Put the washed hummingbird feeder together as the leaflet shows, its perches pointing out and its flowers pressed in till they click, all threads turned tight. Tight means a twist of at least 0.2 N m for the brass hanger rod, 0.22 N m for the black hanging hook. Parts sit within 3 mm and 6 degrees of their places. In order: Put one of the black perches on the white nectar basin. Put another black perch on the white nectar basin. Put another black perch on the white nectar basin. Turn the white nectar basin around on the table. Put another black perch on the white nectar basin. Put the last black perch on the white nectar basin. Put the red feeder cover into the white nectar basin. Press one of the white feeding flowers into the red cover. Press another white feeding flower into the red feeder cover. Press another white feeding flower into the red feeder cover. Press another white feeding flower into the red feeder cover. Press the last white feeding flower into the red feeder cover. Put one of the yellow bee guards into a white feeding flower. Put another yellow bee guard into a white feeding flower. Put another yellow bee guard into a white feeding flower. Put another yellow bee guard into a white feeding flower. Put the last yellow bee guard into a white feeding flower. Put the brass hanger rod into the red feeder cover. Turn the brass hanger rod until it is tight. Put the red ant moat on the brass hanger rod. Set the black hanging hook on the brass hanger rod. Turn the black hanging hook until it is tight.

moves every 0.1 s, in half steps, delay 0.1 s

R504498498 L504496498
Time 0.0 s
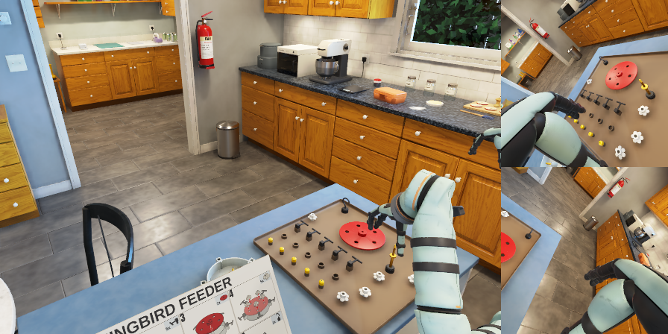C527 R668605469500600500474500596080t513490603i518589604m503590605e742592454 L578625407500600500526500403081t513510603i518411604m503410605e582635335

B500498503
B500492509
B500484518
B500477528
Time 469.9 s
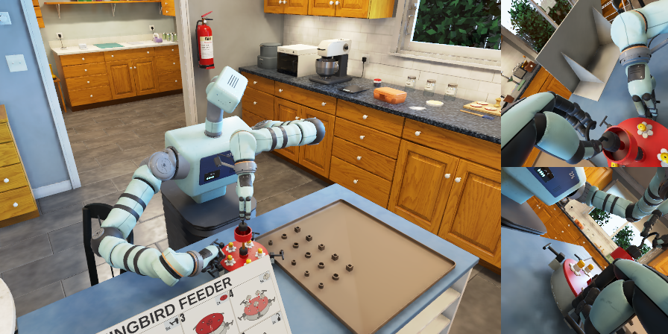C527 R475677442528591532560458568000t518537568i515538604m505537563e394661452 L496640454500600500489500599015t514475605i520447606m506447605e552604523

hold
hold
Lt497498500
Lt497498499i499502499
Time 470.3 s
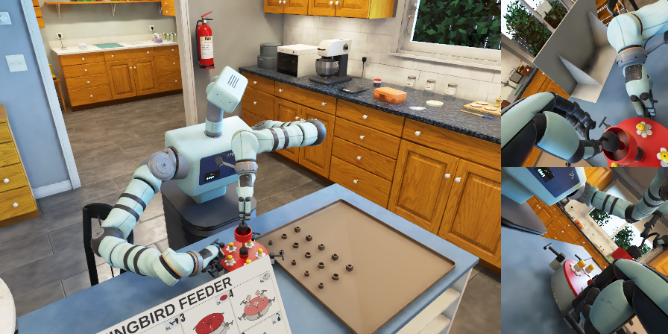C527 R475677442528591532560458568000t518537568i515538604m505537563e394661452 L496640454500600501490499599015t514474605i520447605m506447605e552604523

L500496503500508500500
L500496503500524500500t497497499
L500498503499534502500
L500496503497536500500i500503500
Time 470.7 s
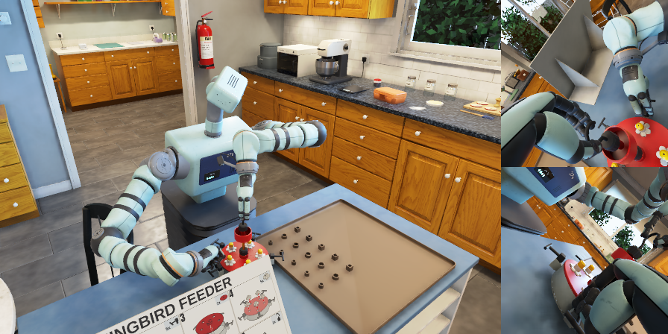C527 R475677442528591532560458568000t518537568i515538604m505537563e394661452 L496640454501600501502499600015t513474605i519446605m506447605e555607523

Ri499502501 L500496503498528499500i501504500
L500498503500514500500i501506499
Ri499503501 Lt495496499
Ri499503501 Lt495495498i500507498
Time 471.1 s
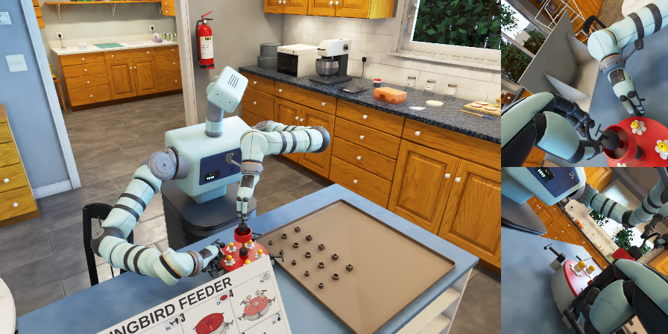C527 R475677442528591532560458568000t518537568i515538604m505537563e394661452 L496640453501600500517500598017t514476605i520445606m506447605e557610523

Ri499504501 Lt496494498i500507498
Li499506498
Lt501497499
Ri499503501 Lt502500501i500499501
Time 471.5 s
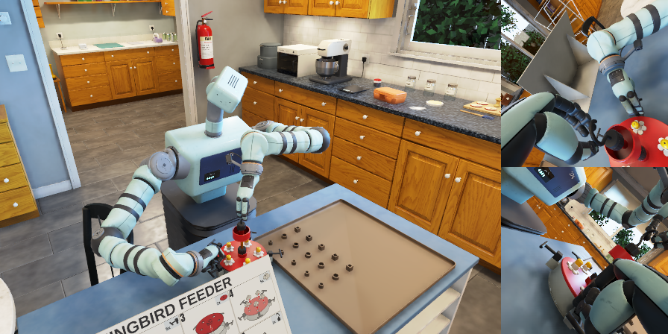C527 R475677442528591532560458568000t518537568i514540604m505537563e394661452 L496640453500600500518500598009t509471603i520452604m506447605e557610523

Lt503508501i500491501m500495500
Ri500501500 Lt503514501i500485501m500489500
Ri500499500 Lt503517500i500486500m500489500
Lt503515500
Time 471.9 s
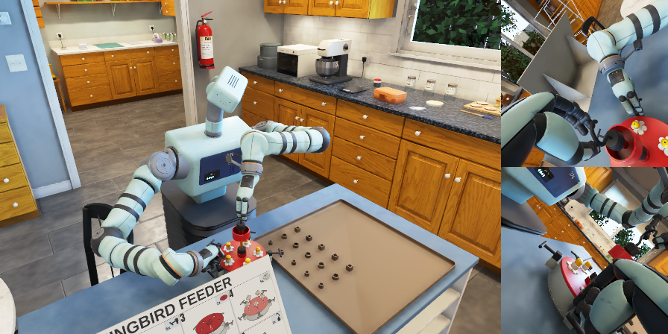C527 R475677442528591532560458568000t518537568i514541605m505537563e394661452 L496640453500600500518500598026t512479604i520441605m506440605e557610523

Ri500501500 Lt501506500i500496500
Ri500499500 Lt499500500
Lt499497500
hold
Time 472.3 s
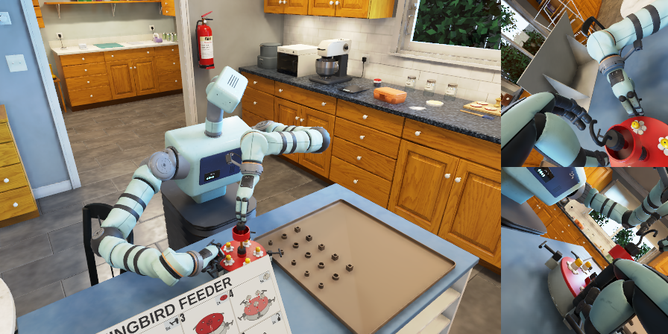C527 R475677442528591532560458568000t518537568i514541605m505537563e394661452 L496640453501600500518500598040t513488604i520435605m506436605e557610523

hold
hold
L498496506
L492496507
L488498506500498500500
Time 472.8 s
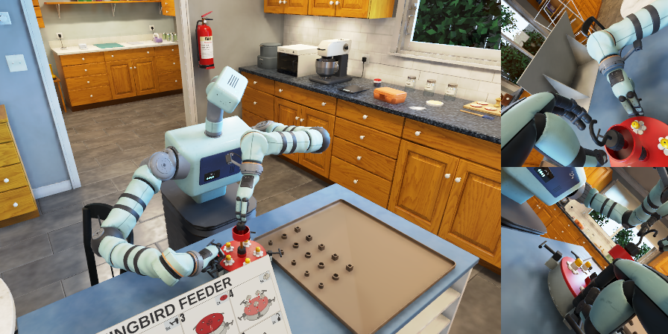C527 R475677442528591532560458568000t518537568i514540605m505537563e394661452 L495640454501600500518500598038t513486604i520435605m506436605e556610523

L488502506499492502500
L491506506499476502500
L496514505502452501500
L499520502502436501500
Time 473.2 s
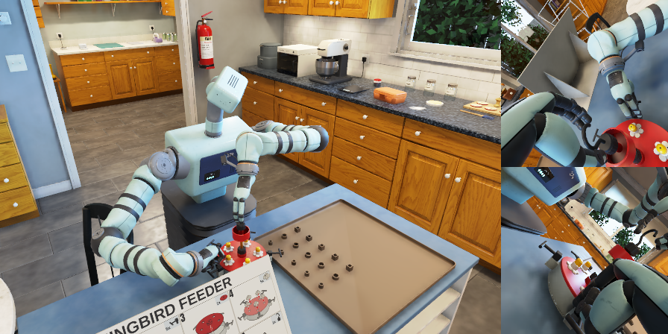C527 R475677442528591532560458568000t518537568i514540605m505537563e394661452 L493642454500600500504500600038t513486604i520435605m506436605e553606522

L499524502500428500500
L500524503498428499500
L500520503498434499500
L502514501500448500500
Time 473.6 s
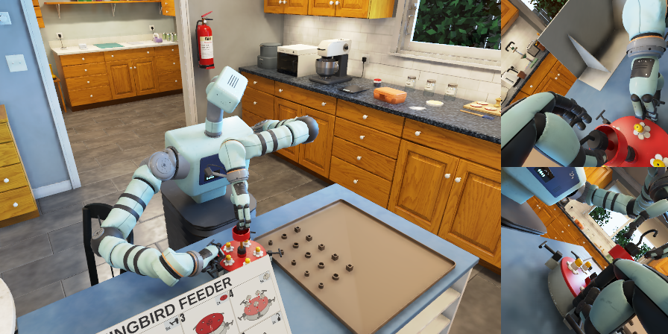C527 R475677442528591532560458568000t518537568i514540605m505537563e394661452 L493648454500600500452500588038t513486604i520435605m506436605e541597520

L500510503500464500500
L500506503498480499500
L502500504498492499500
L502496504500498500500
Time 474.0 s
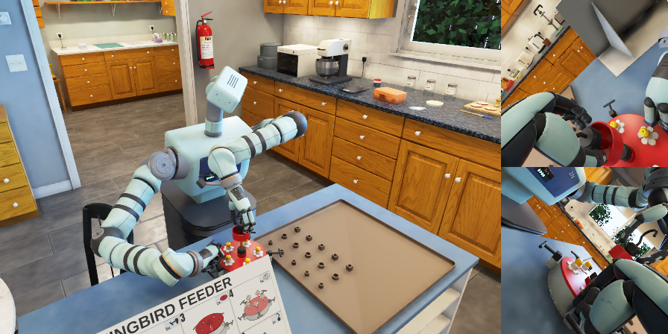C527 R475677442528591532560458568000t518537568i514540605m505537563e394661452 L493650454500600500433500574038t513486604i520435605m506436605e535595519

hold
hold
Lt500497500i500502500m500503500
Lt500495500i500504500m500505500
L499498504i500504500m500505500
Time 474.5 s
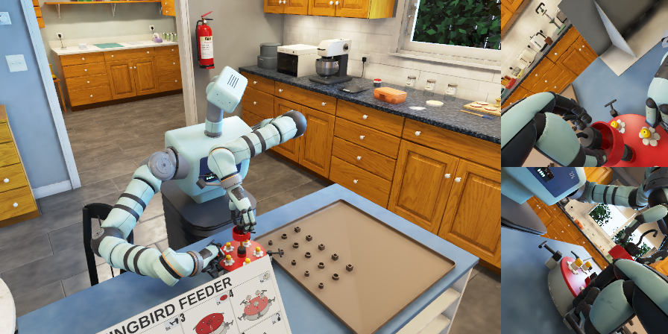C527 R475677442528591532560458568000t518537568i514540605m505537563e394661452 L493650454500600500433500574036t513485604i520436605m506437605e535595519

Lt500496500i500504500m500505500
Lt500496500i500504500m500505500
Lt500496500i500504500m500505500
Lt500496500i500504500m500505500
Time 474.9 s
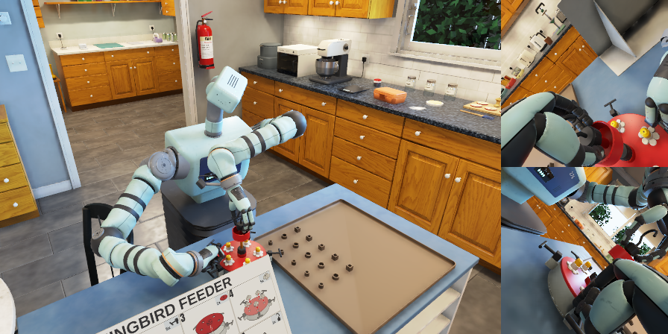C527 R475677442528591532560458568000t518537568i514540605m505537563e394661452 L493650454500600500433500574024t513480604i520442605m506444605e535595519

Lt500501500i500504500m500503500
Li500504500m500500499
Li500504500m500500499
Li500502500
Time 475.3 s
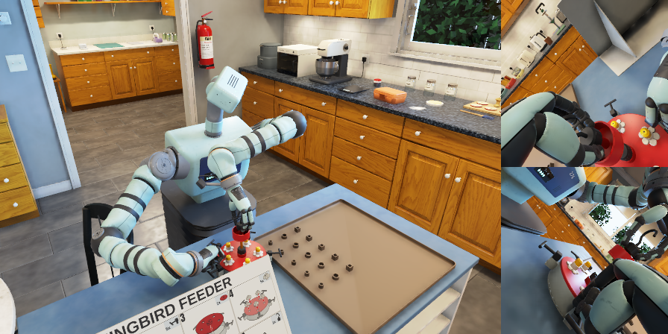C527 R475677442528591532560458568000t518537568i514540605m505537563e394661452 L493650454500600500433500574022t513481605i520446605m506445605e535595519

Lt501486497i499505499m499508498
Lt503473491i498511496m499514495
Lt503474491i498512496
Lt503474490i498513495m500513494
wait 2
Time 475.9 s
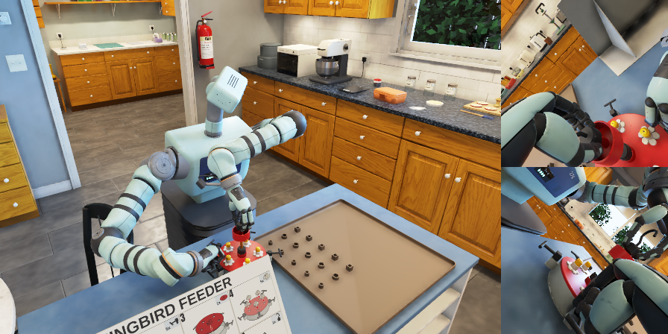C527 R475677442528591532560458568000t518537568i514540605m505537563e394661452 L493650454500600500433500574017t513477604i519447605m506447605e535595519

L500496503500536500500
L498498503500572500500
L502498504500582500500t501474490i498514495m499514494
L501496506500582500500t499471488i498516494m499515493
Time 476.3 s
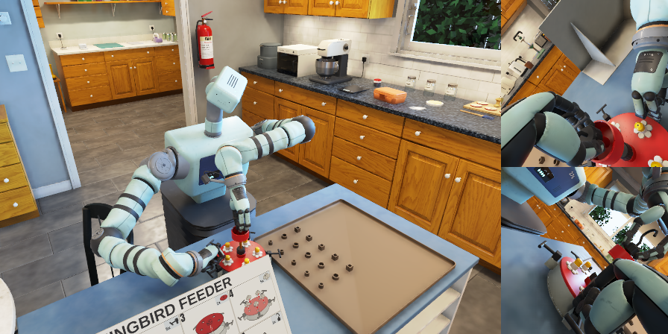C527 R475677442528591532560458568000t518537568i514540604m505537563e394661452 L493650454500600500469500595016t518476604i519447605m506448605e547603520

L501496506500576500500t497468485i498517493m499516492
L499496504499568502500t494468484i498519492
L499498504499542502500t490468484
L499498504500510500500t487468484
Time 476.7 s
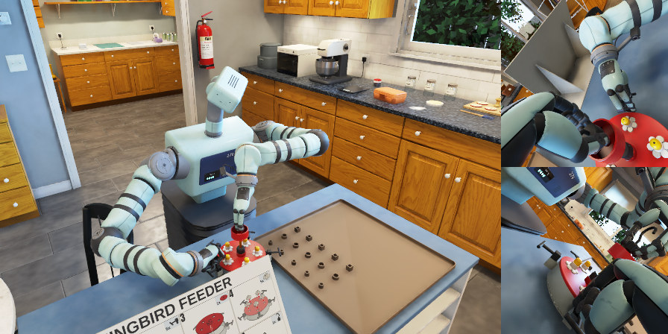C527 R475677442528591532560458568000t518537568i514540605m505537563e394661452 L493650454500600500515500599012t527474603i517448605m507452604e556614522

Ri500501500 L499498504502474501500t485468484m497511494
L499498504502448501500
L498496503500450500500t485468484m498512494
L500496503498464499500
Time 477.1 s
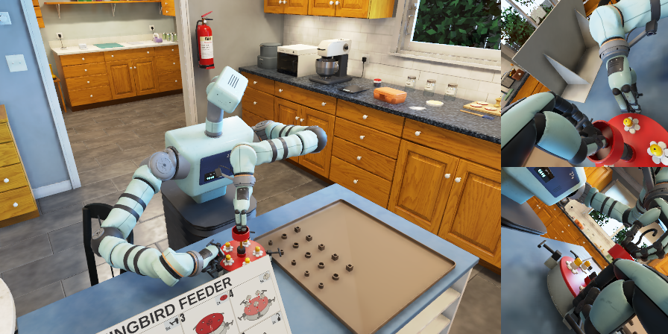C527 R475677442528591532560458568000t518537568i515541604m505537563e394661452 L493650454500600501487499599014t519475604i516447605m503449605e551607521

Ri500499500 L503496502498480499500t489469484m501516492
hold
Ri500497499
Ri500499500 Lt492467484i500517493
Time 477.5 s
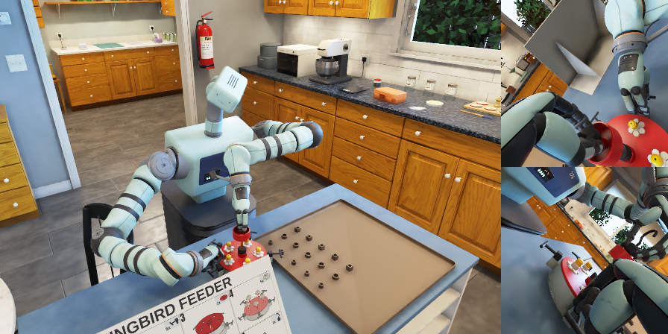C527 R475677442528591532560458568000t518537568i514540605m505537563e394661452 L493650454500600500478500598016t516476604i517448605m507447605e550605520

Lt495474489i500514495m498513494
Lt497491498i500504499m499505499
Lt501500500i499499500m499500500
Ri500499500 Lt500501500i499498500m500499500
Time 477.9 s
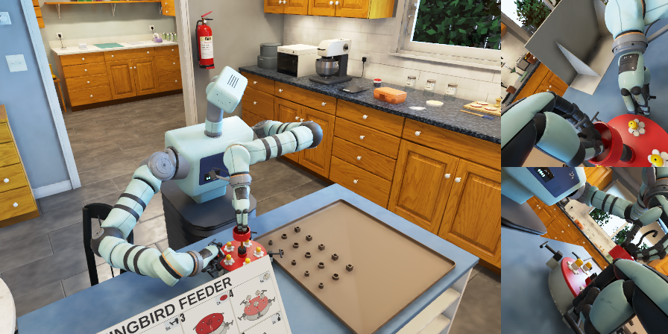C527 R475677442528591532560458568000t518537568i514540605m505537563e394661452 L493650454500600500478500598018t516477604i518447605m507446606e549605520

Lt499502500i499498500m501499500
Li499498499m501498499
Lt499506500i500495500m501494499
Lt498509500i501489500m500490499
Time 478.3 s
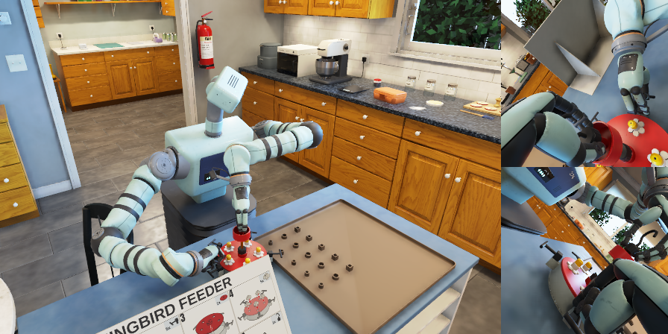C527 R475677442528591532560458568000t518537568i514540605m505537563e394661452 L493650454500600500479500598024t516480604i517444605m507443605e550605520

Lt498507500i501492501m499492500
Lt498504500i501495500m499496500
Lt498501500i501498500m499499500
Li502499500m499500500
hold
